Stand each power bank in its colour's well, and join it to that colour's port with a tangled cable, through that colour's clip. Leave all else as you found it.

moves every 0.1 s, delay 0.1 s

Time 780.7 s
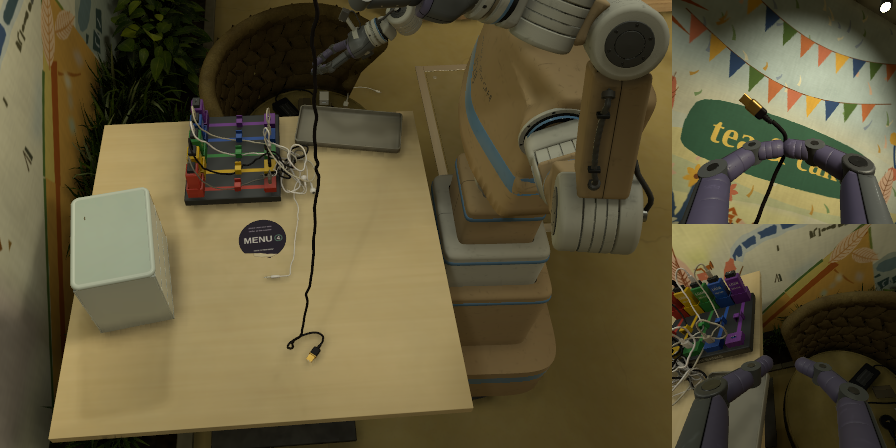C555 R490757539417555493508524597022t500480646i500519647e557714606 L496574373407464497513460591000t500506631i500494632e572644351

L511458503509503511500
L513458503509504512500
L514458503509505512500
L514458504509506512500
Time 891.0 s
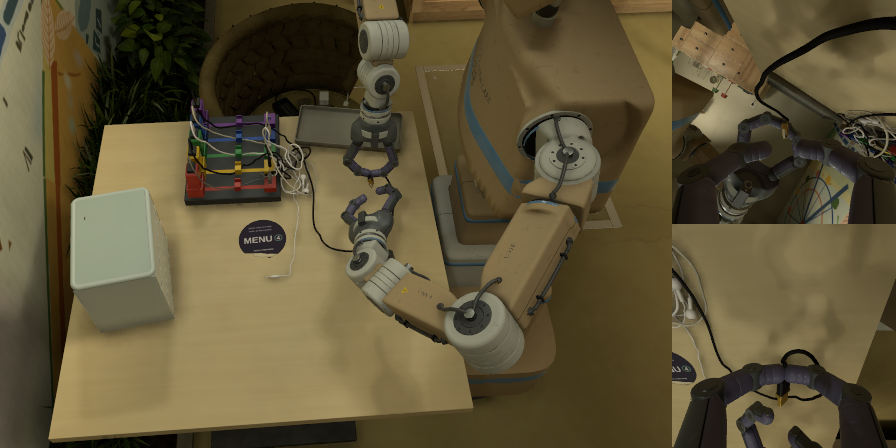C555 R519761457498597476600501497000t500494629i500506630e517681526 L519756444506526596416554491022t500520630i500481631e553705342

hold
R501499501
hold
R501499501500500500500 L501499503499500501500t500498500i500501500
L501499507497500502500
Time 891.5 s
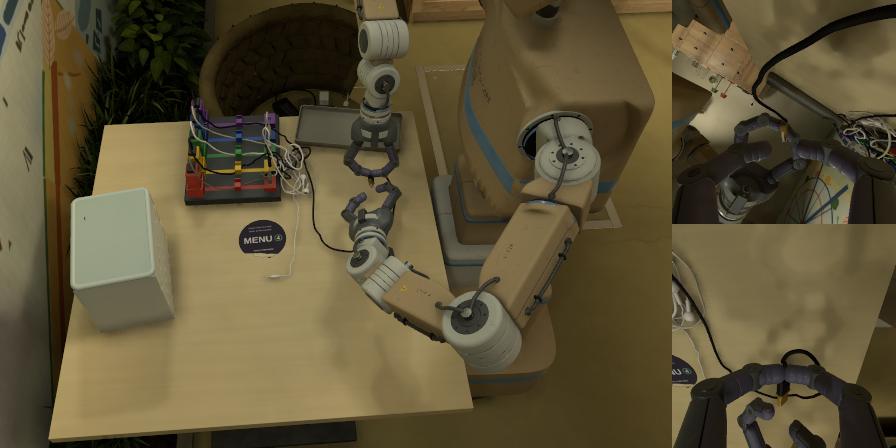C555 R519761457498597476600501496000t500494629i500506630e517681526 L519756445506526596416554490022t500520630i500481631e552706343

L502500511495499502500t500499500
L501502514495499502500
L501503515497500502500
L501503515
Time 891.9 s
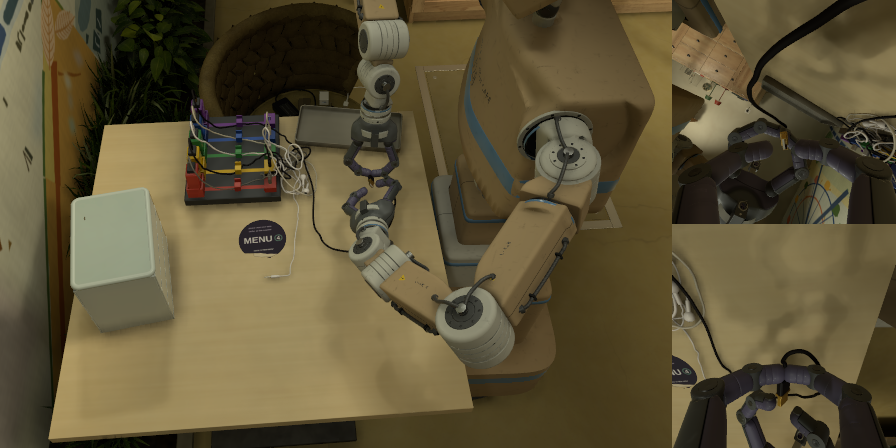C555 R519761457499597476600501496000t500494629i500506630e517681526 L519758450504532595415551487019t500518630i500482631e550706344

L501502513
L501501510
L501501505
hold
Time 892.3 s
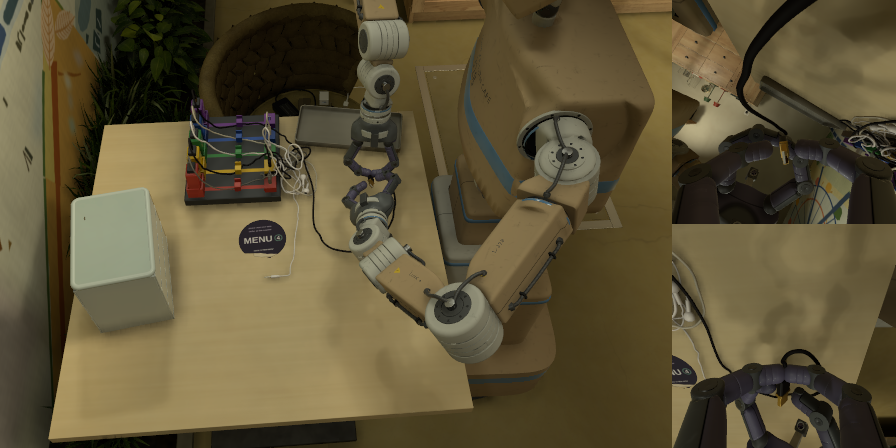C555 R519761457499597476600501496000t500494629i500506630e517681526 L519759454504533594415550487019t500518630i500482631e547708347

L501499501
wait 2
Lt500496500i500505500
hold
Lt500496500i500505500
Lt500497500i500505500
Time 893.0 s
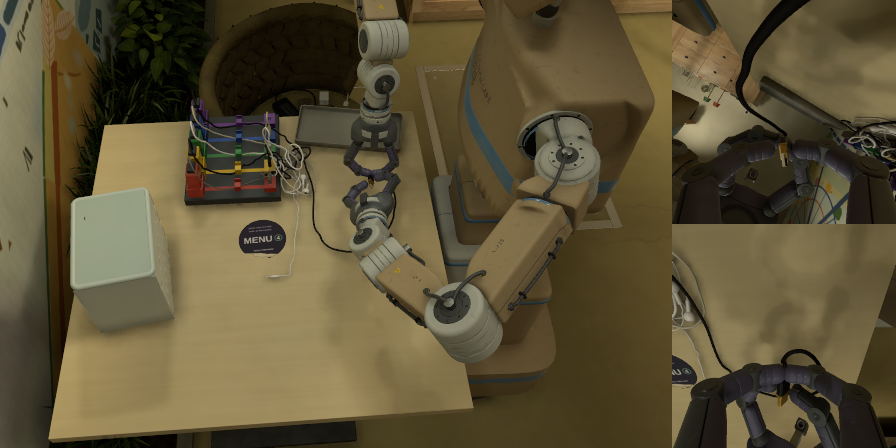C555 R519761457498597476600501496000t500494629i500506630e517681526 L519759455504533594415550486014t500515630i500485631e546708347

Lt500497500i500505500
Lt500497500i500505500
Lt500496500i500500499
Lt500497498i500507496
Lt500489491i500520485
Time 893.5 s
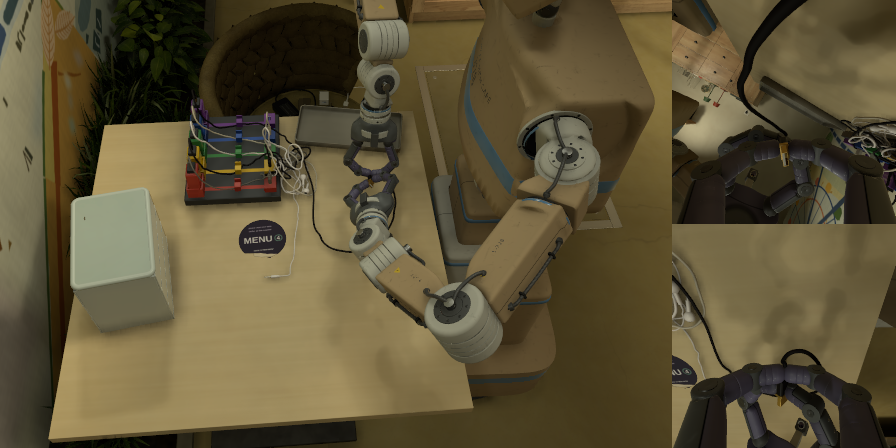C555 R519761457498597476600501496000t500494629i500506630e517681526 L519759454504533594415550486005t500511630i500490631e546708347

Lt500482485i500531474
Lt500480483i500533470
Lt500479483
Li500533469
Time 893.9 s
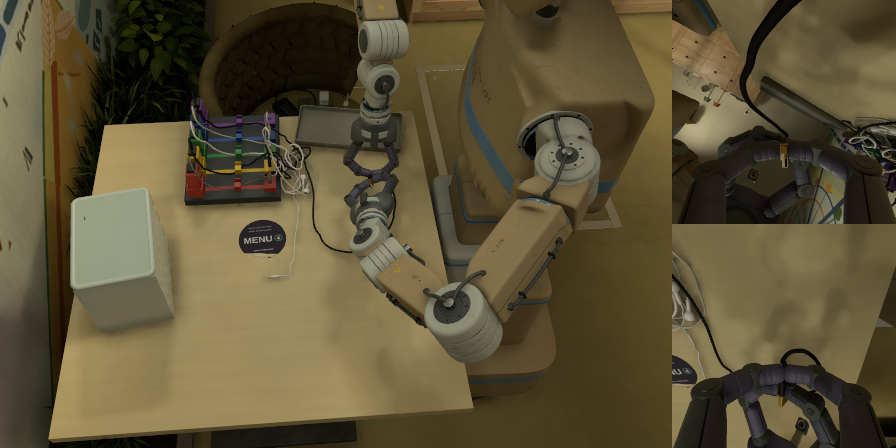C555 R519761457498597476600501496000t500494629i500506630e517681526 L519759455504533594415550487003t500510629i500491630e546708347

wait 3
Rt500519484i500470473
Rt500509492i500484487
Rt500495500i500502498
Rt500490500i500510500
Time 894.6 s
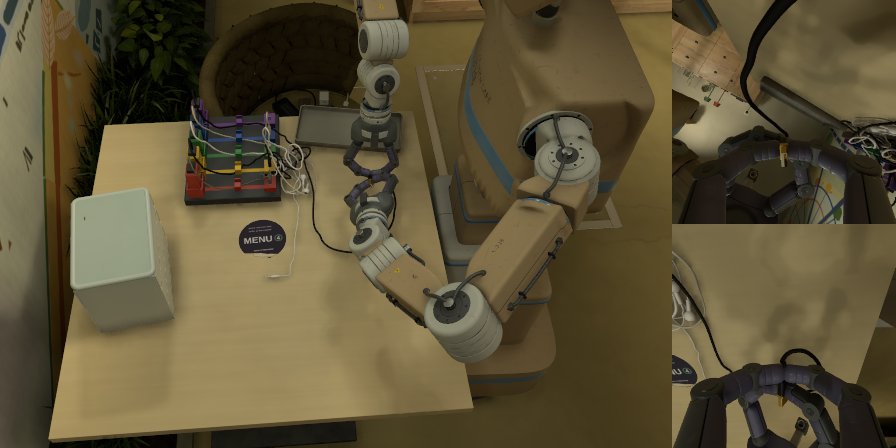C555 R519761457498597476600501496000t500493629i500506630e517681526 L519759455504532594415551487002t500509629i500491631e546708347

Rt500490501i500512501
Rt500493501
Rt500498501i500504501
hold
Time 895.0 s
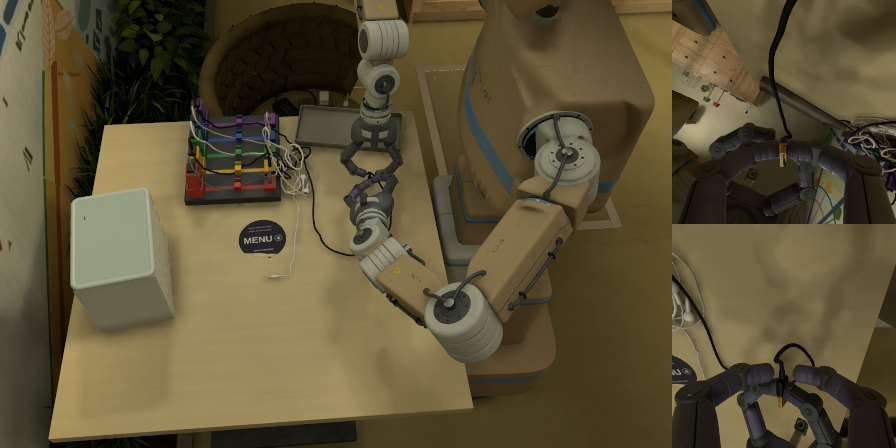C555 R519761457499597476600501496017t500482630i500516631e517681526 L519759454504533594415550486002t500509629i500491631e546708347

Rt500501500i500499500
hold
R501496502
R501491503
R501488503
R501488503e502488502
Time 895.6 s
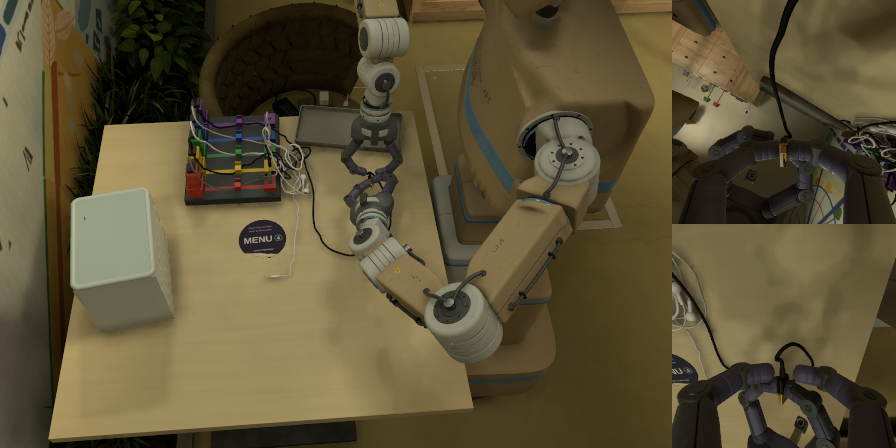C555 R519759458499597476600501496016t500483630i500516631e517680527 L519759454504533594415550486002t500509629i500491631e546708347

R501491503
hold
hold
hold
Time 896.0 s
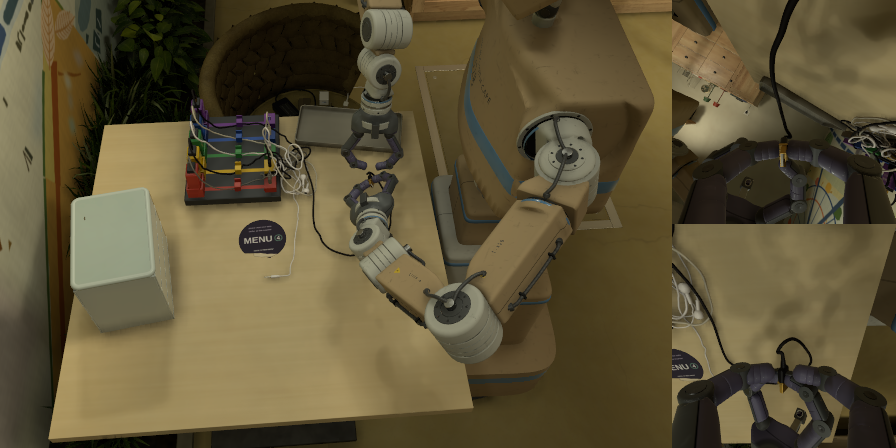C555 R519756458498597476600501496016t500483630i500516631e517677527 L519759454504533594415550486002t500509629i500491631e546708347

Rt500498502i500502502
Rt500486511i500514511
Rt500465518i500535518
Rt500454514i500547514
Rt500460504i500543504
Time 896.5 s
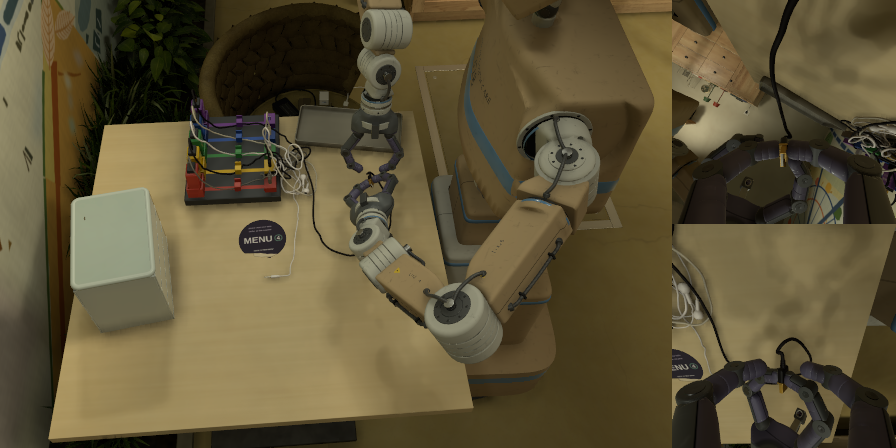C555 R519756458498597476600501496045t500468642i500530642e517677527 L519759455504533594415550486002t500509629i500491631e546708347

Rt500475498i500527498
hold
hold
hold
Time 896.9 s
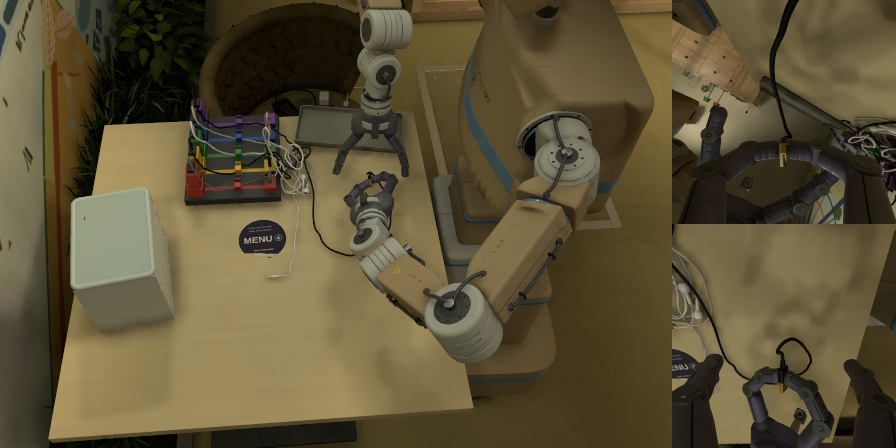C555 R519756458499597476600501496126t500428647i500572647e517677527 L519759455504533594415550486002t500509629i500491631e546708347

Rt500510500i500482500
Rt500522505i500469503 Lt500480484i500534468
Rt500532506i500454501
Rt500531503i500463498
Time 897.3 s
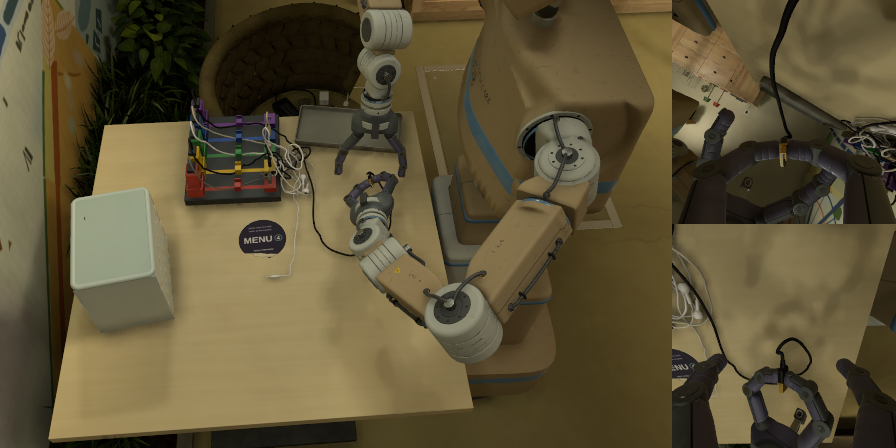C555 R519756458499597476600501496105t500436648i500558648e517677527 L519759455504533594415550486002t500509629i500491631e546708347

Rt500522500
Rt500514498i500490498
Rt500513495
Rt500510495
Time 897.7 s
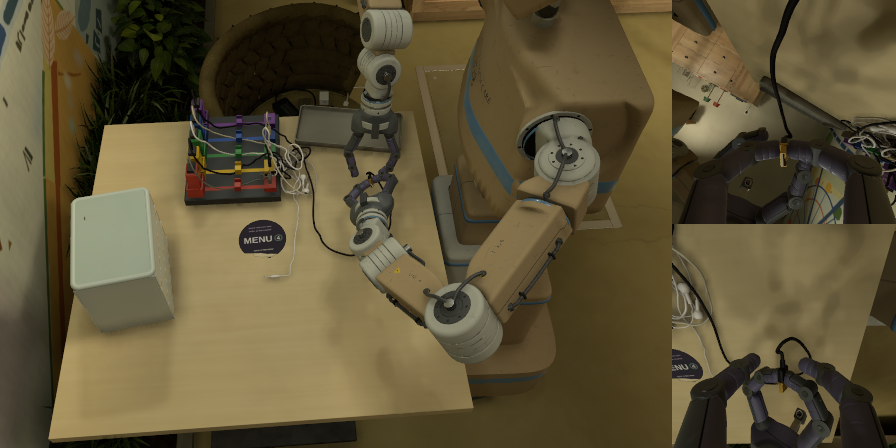C555 R519756458499597476600501496040t500466651i500523647e517677527 L519759455504533594415550486002t500510629i500491631e546708347

hold
hold
hold
R501495502i500499500
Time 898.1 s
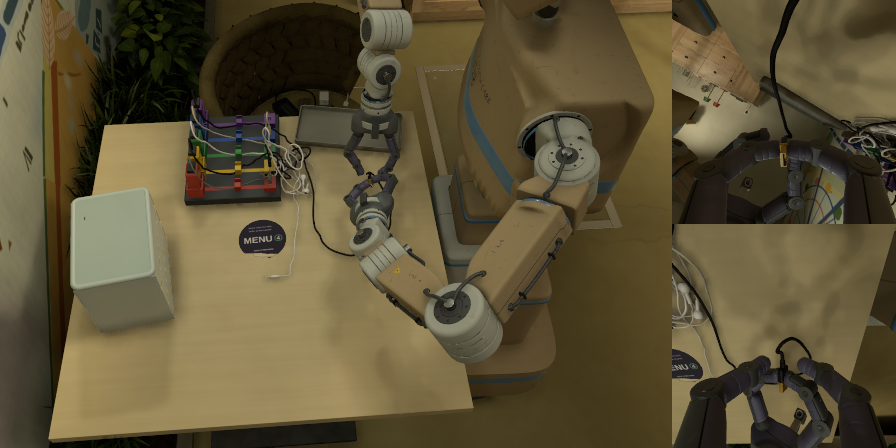C555 R519756458498597476600501496027t500478646i500521647e517677527 L519759455504533594415550486002t500510629i500491631e546708347

R502491503499500501500t500506498i500490497 L501498501500499499500
R502492503493499503500t500501500i500499500 L501498501500497494500
R502494502486499506500t500508498i500488496 L501499501500495487500
R503498500478498509500t500499501i500503501 L501499502501492478500i500533467e500503501
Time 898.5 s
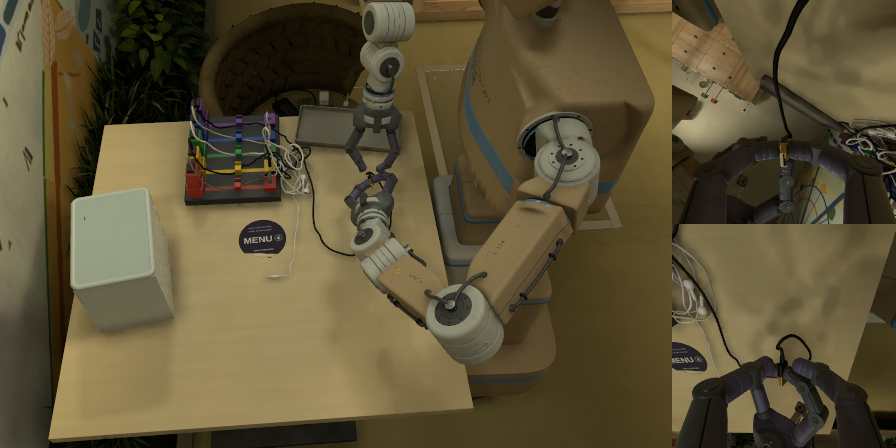C555 R519754459495595469600504497019t500481645i500517646e517676531 L519759454504532595419556484002t500510629i500491631e547708347

R503502499474497511500 L501499501502489472500
R503504499474497511500 L501499500502487470500
R503504497477498510500 L501498500502488471500
R501507497486500507500 L501499501502490475500
